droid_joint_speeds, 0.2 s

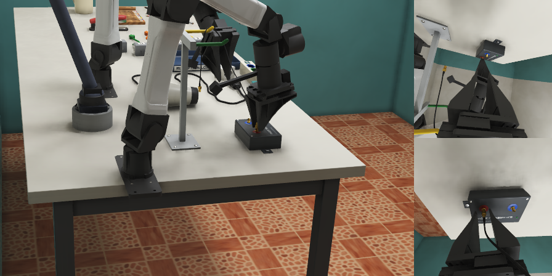R joints 19 12 106 52 93 9, 366 -197 54, 19 1 -98, -16 99 -2, 26. L joints 41 2 116 14 61 -23, 328 -27 121, 16 -79 -58, 98 21 0, 23. Camera -180 -1631 634, 26 89 -38, 96 -27 4

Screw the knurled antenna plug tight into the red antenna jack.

[0.00, 0.00, 0.00, 0.00, 0.00, 0.00, 0.65, 0.00, 0.00, 0.00, 0.00, 0.00, 0.00, 0.69]
